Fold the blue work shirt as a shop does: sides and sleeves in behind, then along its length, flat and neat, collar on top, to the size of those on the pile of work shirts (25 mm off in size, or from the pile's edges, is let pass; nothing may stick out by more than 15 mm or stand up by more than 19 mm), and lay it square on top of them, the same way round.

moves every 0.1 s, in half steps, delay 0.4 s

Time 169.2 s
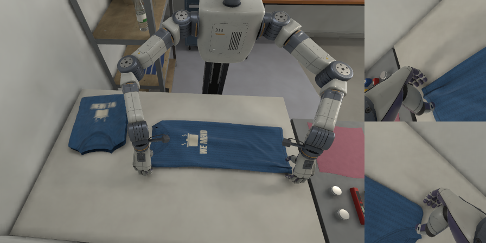C558 R459703318502595530494530405058t515510625i521583625m504583626r487583622l472585609e438644407 L614704311502595530507470595057t515489625i521417625m504417625r487417622l472415609e657644391

R505456515486500499500 L495456513485500501500e527480518
R507458526485500501500 L491456523485500503500
R509460535485500501500 L488460530485500501500
R514464542485500501500 L485464536485500501500
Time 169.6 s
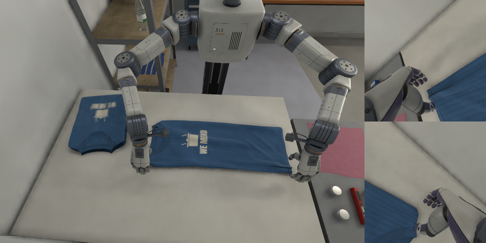C558 R459695317501597524493524403058t515510625i521583625m504583626r487583622l472585609e435640409 L614696310502597524507476597057t515489625i521417625m504417625r487417622l472415609e660641392

R513470546488500500500 L482468539485500501500
R513476547490500500500 L482474539487500502500
R513480546490500500500 L484478540489500502500
R512484539492500500500 L487484534492500500500
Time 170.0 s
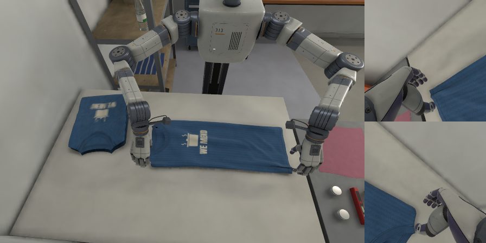C558 R460686322500599512493512401058t515510625i521583625m504583626r487583622l472585609e428638416 L612686314501599513507487599057t515489625i521417625m504417625r487417622l472415609e666637397

R510490531494500501500 L489488526494500501500
R507496518 L493494515
hold
hold
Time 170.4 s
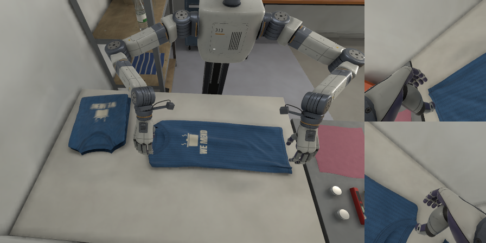C558 R463680331500600503493503400058t515510625i521583625m504583626r487583622l472585609e422637426 L608680322500600503507497600057t515489625i521417625m504417625r487417622l472415609e671636402

hold
Li500499500
Lt516493501i500490499m500496501r500499500
Lt543470493i502472495m500484501r499489500l499497499
